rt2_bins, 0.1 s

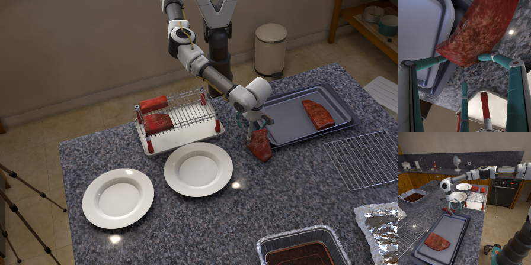R 604 5 25, -22 -3 -97, 12 -99 0, 84, tips 0 -51 200, 41 19 197, -42 24 199. Base. Camera 1710 -300 1258, -68 6 -73, 16 98 -7

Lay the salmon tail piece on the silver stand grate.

0 127 129 128 127 125 124 76 128 127 128 130 130 128 127 129 128 128 128 128
